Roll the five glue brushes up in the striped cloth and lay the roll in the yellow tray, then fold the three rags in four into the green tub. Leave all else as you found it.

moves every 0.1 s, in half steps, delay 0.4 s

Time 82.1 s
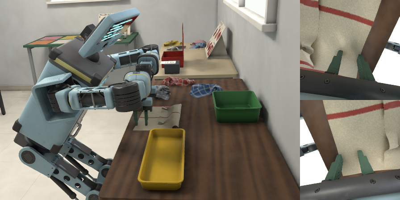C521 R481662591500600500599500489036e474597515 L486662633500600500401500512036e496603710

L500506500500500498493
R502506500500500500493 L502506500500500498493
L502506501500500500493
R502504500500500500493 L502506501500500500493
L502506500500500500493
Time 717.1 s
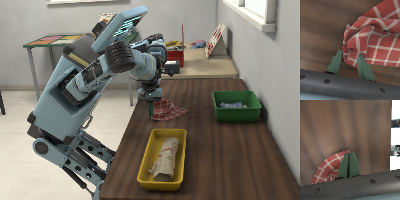C521 R493655600500600500401500512002e469566535 L500655652500600500488500401036e504591729

L486510477e507500470
L488518482500500502500e507504476
L493522489e505506486
L497518495e504512493
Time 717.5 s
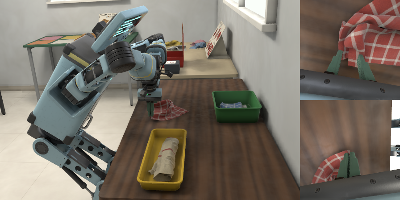C521 R493655600500600500401500512002e469566535 L498655649501600500488500401036e505591726

L500508498e502506500
hold
hold
hold
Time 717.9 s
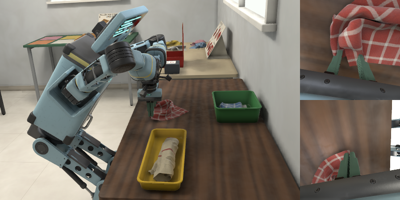C521 R493655600500600500401500512002e469566535 L496659645500600500489500401036e506591721

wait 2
L500502500
hold
L500504500
L500504500
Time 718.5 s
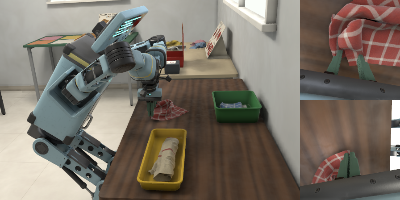C521 R493655600500600500401500512002e469566535 L496659645500600500489500401036e507592721

L500504500
L500504500
hold
hold
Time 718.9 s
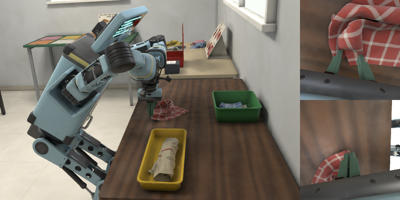C521 R493655600500600500401500512002e469566535 L496660645500600500489500401036e507592721

hold
L500502500500500500493
L500502498
L499502496500500500493
L499502496
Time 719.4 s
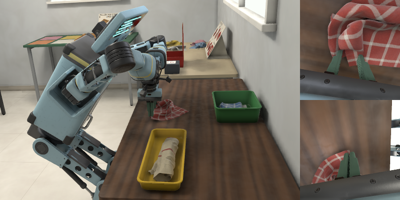C521 R493655600500600500401500512002e469566535 L496661645500600500489500401036e507593721

L500502498500500500493
L500502498
L500504498500500500493
hold
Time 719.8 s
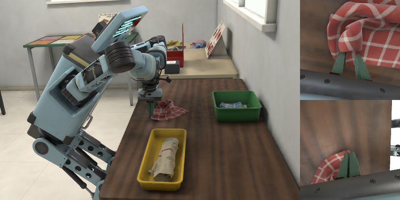C521 R493655600500600500401500512002e469566535 L496661645500600500489500401024e507593720

L500502500500500500496
hold
L500502500500500500497
hold
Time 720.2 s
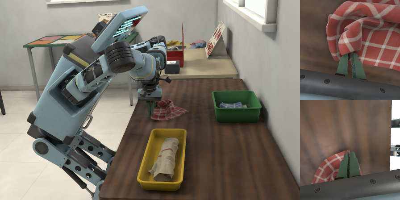C521 R493655600500600500401500512002e469566535 L496661644500600500488500401010e507593720

hold
R500484498e496504491 L503476505498500500500
R501466498e493510479 L509448510494500499500
R503458495e493516477 L510432514490500500504
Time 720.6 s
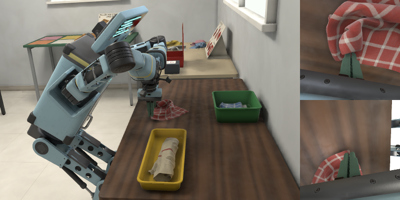C521 R493655600500600500401500512002e469566535 L496661644500600500488500401002e507593720

R503462495e495518479 L508436515492502500500
R501478498 L504462509496502501500
L502486501
R500500500
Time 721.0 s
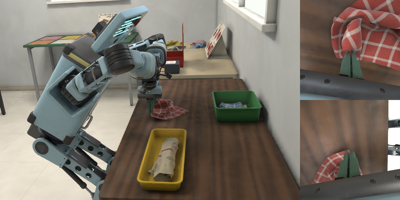C521 R493650600500600500401500512002e468567533 L497654646500600497488497401002e506591723

hold
hold
hold
hold
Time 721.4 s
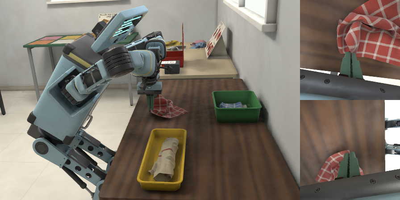C521 R493646599500600500401500512002e467569530 L498647647499600494488494401002e504587728

R504482499e499506494 L505482503498500500500
R506460499e499514488 L510458506496500501500
R510436498e499516486 L514432509496498501500
R514420497e500512490 L517416510496498501500
R516412496e500504498 L519408512494500501500
R516412496 L519408512494500499500
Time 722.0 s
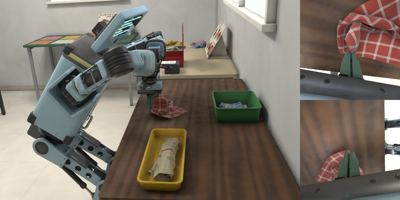C521 R493644599500600500401500512002e467570529 L498646647499600493488493401002e503587728

R514412497 L519408512494498499500
R514410497 L519406510494498501500
R514408497 L516406508496500501500e484464500
R514406497 L516404507496500501500e482460494
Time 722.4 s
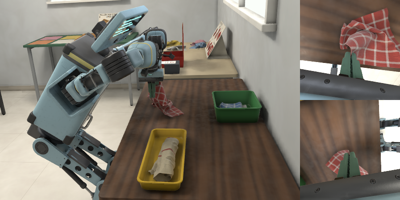C521 R496628598500600500401500512002e467572527 L501628649499599490488490401002e500581733

R512406497 L514404505496500501500
R512410497 L511410504
R510424498 L509426504498500499500
R506448499 L507452503
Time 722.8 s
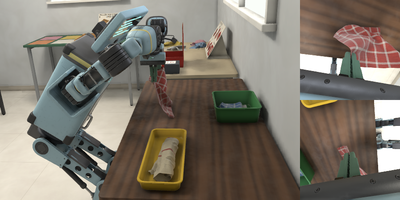C521 R499608598500600500401500512002e465566530 L505608652498599485489485402002e496574734

R504474499 L504478501498500500500
R502492500
hold
hold
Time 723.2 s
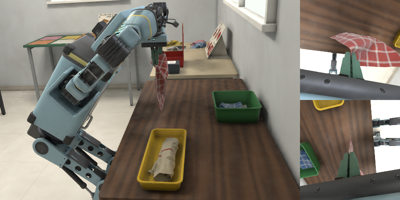C521 R501589597500600500401500512002e464560535 L508589653498599483489483402002e493567731

hold
hold
L500500500
hold
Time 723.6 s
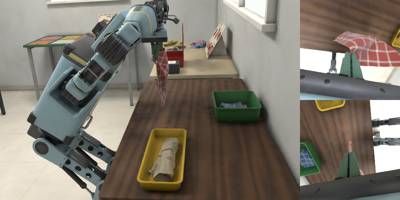C521 R502586597500600500401500512002e463558536 L508586653498598482489482402002e493567730

hold
hold
hold
hold
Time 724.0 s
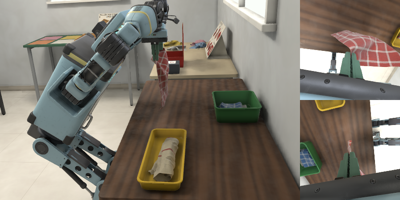C521 R502586597500600500401500512002e463558536 L508586653498598482489482402002e493567730

hold
hold
hold
hold
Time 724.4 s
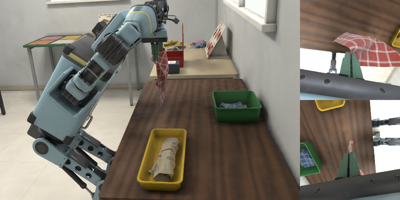C521 R502586597500600500401500512002e463558536 L508586653498598482489482402002e493567730

hold
hold
hold
hold
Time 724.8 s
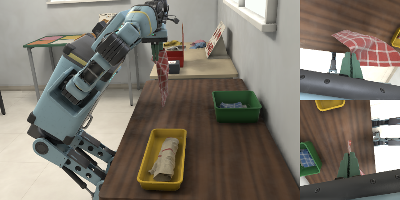C521 R502586597500600500401500512002e463558536 L508586653498598482489482402002e493567730

hold
hold
hold
hold
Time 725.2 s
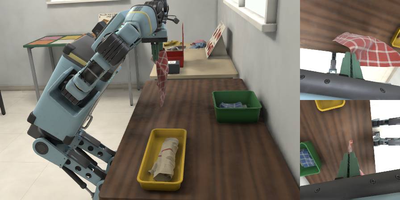C521 R502586597500600500401500512002e463558536 L508586653498598482489482402002e493567730

hold
hold
hold
hold
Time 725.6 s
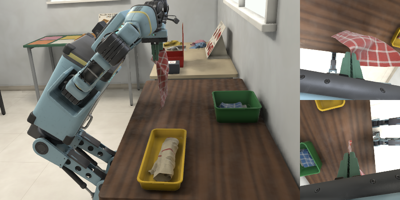C521 R502586597500600500401500512002e463558536 L508586653498598482489482402002e493567730

hold
hold
hold
hold
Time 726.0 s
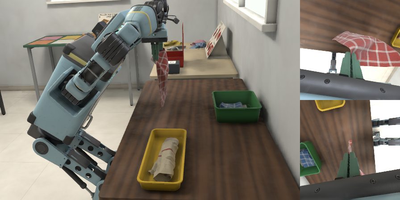C521 R502586597500600500401500512002e463558536 L508586653498598482489482402002e493567730

hold
hold
hold
hold
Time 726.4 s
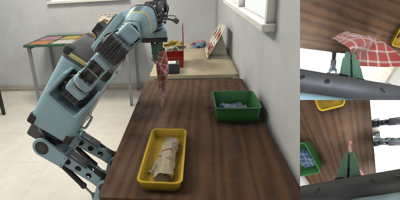C521 R502586597500600500401500512002e463558536 L508586653498598482489482402002e493567730

hold
hold
hold
hold
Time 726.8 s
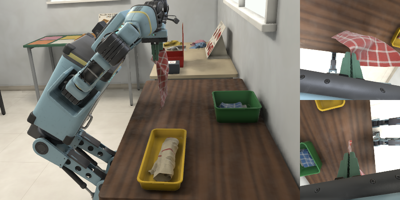C521 R502586597500600500401500512002e463558536 L508586653498598482489482402002e493567730

hold
hold
hold
hold
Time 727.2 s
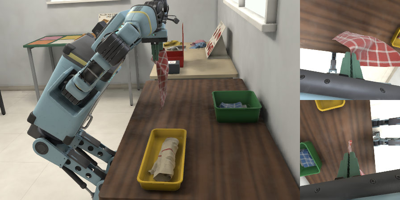C521 R502586597500600500401500512002e463558536 L508586653498598482489482402002e493567730

hold
hold
hold
hold
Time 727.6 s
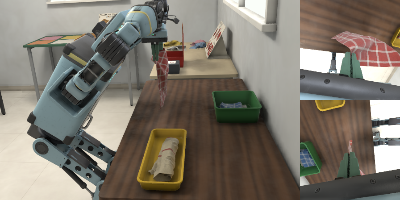C521 R502586597500600500401500512002e463558536 L508586653498598482489482402002e493567730

hold
hold
hold
R500510500e495496497 L498514500
R498522499 L499528502
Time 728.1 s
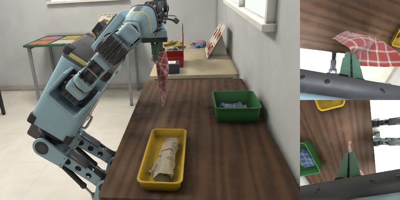C521 R502586597500600500401500512002e463558536 L508586653498598482489482402002e493567730

R497534497 L499546504
R499544494 L499558504
R501552494500500500500 L503562505e505524519
R505556495 L507562504502502500500
R518554496 L518558500
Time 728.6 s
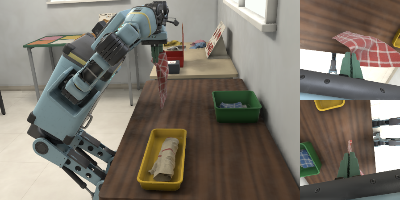C521 R502589597500600500401500512002e463558535 L508590653498598482489482402002e493568731

R532552495 L530552497500500500500
R539548493 L538546495
R544544494 L542542494
R548542495 L544540496
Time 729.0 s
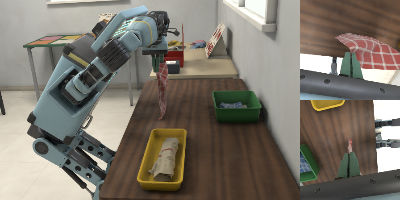C521 R502600596500600500401500512002e464563531 L509604654498599483488483402002e495573735

R550540494e519514512 L546540495
R550540494e519514512 L548538495e510516489
R548538495 L546536495
R548540495 L546536495
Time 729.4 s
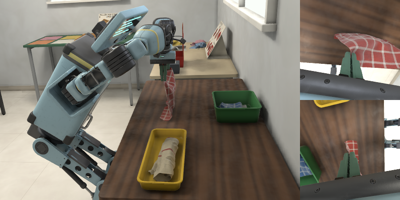C521 R511611594500600500401500511002e468569531 L517614653498599483489483402002e498579735

R550540492 L548538493
R550538494 L548536495
R550538494 L546536495
R550538494 L546536495
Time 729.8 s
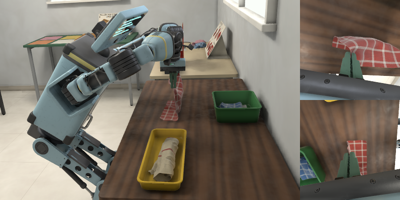C521 R522619593500600500401500511002e473572534 L527622652498599483489483402002e501584732

R550538494 L548536495
R550538494 L548534493e509510477
R550538492 L546532493e509508475
R540530495e515514521 L538526495e510514481
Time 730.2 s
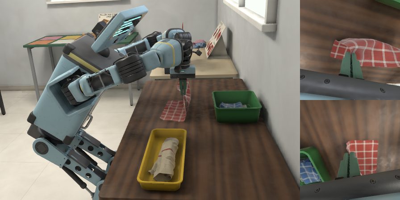C521 R532628592500600500401500511002e478578537 L538630651498599483489483402002e504589729

R528520497 L526522498
R514508499 L512508499
hold
L500500500
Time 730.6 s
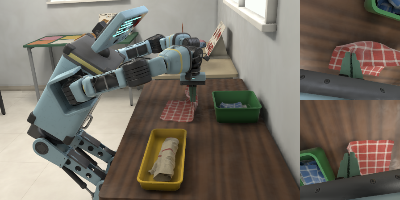C521 R543636590499600500401500512002e483584542 L548637649498598483489483402002e506592724

hold
hold
R498500500
R489500505500498498500 L495502503
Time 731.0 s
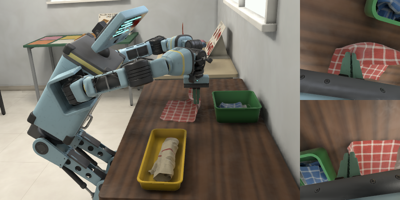C521 R546638590500600500401500511002e484585544 L550639649498598483489483402002e507594722

R478502509499496496500 L487504505500502500500
R462504513499496494500 L478506509
R451506518500494492500 L472508513498502500500
R445508519500492492500 L471510515498504500500
R445510519498492492500 L470510513498504500500
R447512519498492490500e480486478 L468512514498504500500
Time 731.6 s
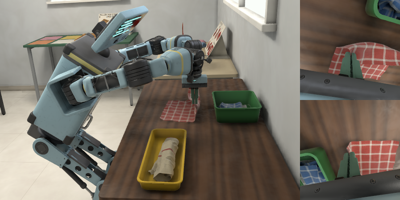C521 R543638591501600499401502510002e483584542 L549639650498598483488483402002e507594723

R448516516497492488500 L466516514496504501500
R450522516497492486500 L464520515
R455526517497492486500 L464524513496502501500
R454528515496492484500 L464526513496504501500
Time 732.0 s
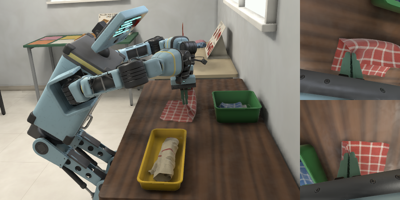C521 R532640595508600499400508505002e479583536 L543641653498598482486482403002e505595729

R456530514498492484500 L466526514496504499500e486508534
R468526512499494488500e498500499 L474522510496504499500
R477520507498498492500 L481516507
R481516509498498492500e506514499 L487514505498502500500
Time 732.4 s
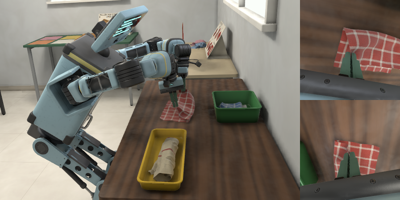C521 R522644599518598497402518498002e476581532 L535646656497598480484479404002e503598736

R480520509498498492500e517572484 L485516506498502500500
R481516509498498492500 L487514505498502500500
R486514503498500492500e522652489 L489512505498502500500
R488510501500502492500e518668496 L489510505
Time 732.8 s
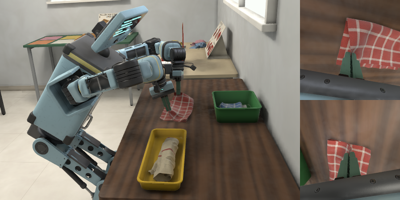C521 R514649601528596497404528494002e475581531 L530650658497597477481477405002e500599742

R488518495501504494500e508648500 L490512502498502500500
R489520496499504494500e504594507 L490514502498502500500
R489512505499500494500e503564512 L489510505
R485516506499500494500e499562513 L487514505
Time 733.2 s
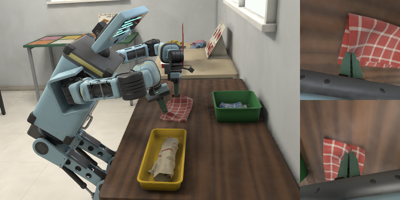C521 R510652603533594496406533491002e479596529 L527653659497597476480476405002e499601744

R484518504499500494500e497560513 L486516503
R489514505499500494500e498542511 L491514504
hold
hold
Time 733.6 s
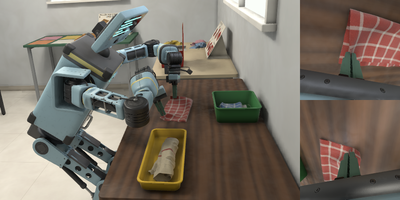C521 R508656603537593496407537493002e480620530 L524656660497597475479474406002e498603746

hold
R498500499500500500516 L501498504500502500522
R494500499e498510500 L502496508
R492500500e499514502 L502496510
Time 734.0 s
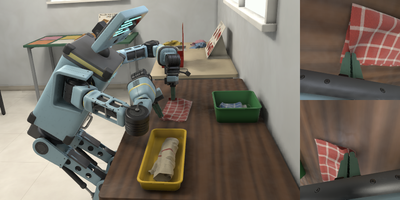C521 R505658604541591495409540493002e480629532 L522658661497597475479474406002e497604748

R492498500e499514504 L502496510
R492492500e499514506 L502492510
R490486500e502510508 L503486512
R486478501496492501500e507484503 L503474512
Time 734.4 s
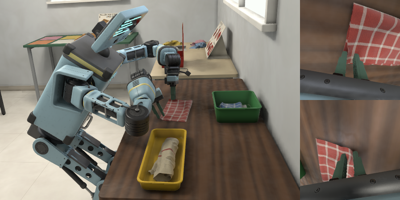C521 R505658604541591495409540493018e480630533 L523658661496597475478474406023e497604748

R484468502492484502500e512454497 L501460512
R489458505490478502500e515434494 L501450514
R495458503490476502500e511434495 L501450514
R499472502494486501500e506458499 L502468508
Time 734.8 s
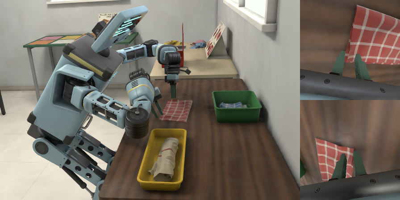C521 R503657604541591495409540493018e480632534 L523656664497597475478474406024e496603750

hold
hold
R500502500500500500500
R500500500500498500518 L500500500500500500512
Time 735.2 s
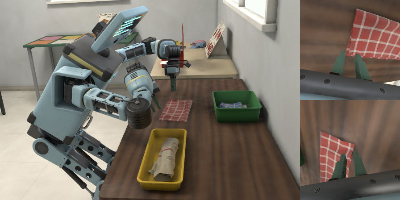C521 R500649605540591495411538477018e482620533 L523646667497597475478474406024e494599752

R499498504e501490504 L500498502500506498500
R497498507499496502500e503482503 L501498504499514496500
R496496511497492503500e506474507 L503496505501526494500
R497494515497490503500e508476506 L503496505503532493500
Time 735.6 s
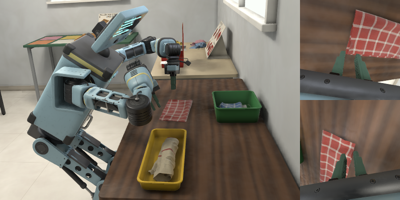C521 R500647605540591495411538475018e483618533 L524645667497597475478474406024e494598752

R497494515497488505500e507474511 L505494505500534492500
R495494515497488505500e507474511 L506494507500536492500
R495494515497488505500e506478509 L504494507500536492500
R496492517497488505500e507478513 L503492505500536492500
